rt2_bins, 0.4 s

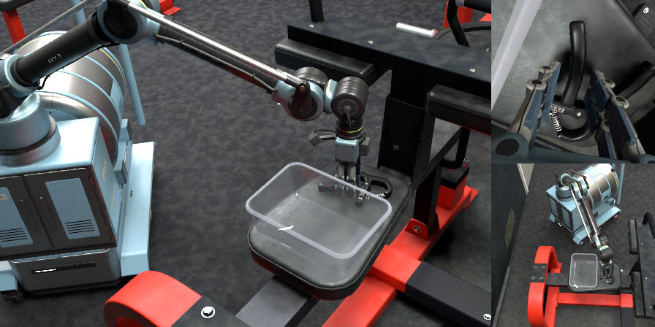R 589 882 30, 1 0 -100, -91 42 0, 42. Camera 1669 619 1016, -77 1 -63, 8 99 -9

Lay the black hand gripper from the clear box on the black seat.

0 128 127 189 128 128 128 167
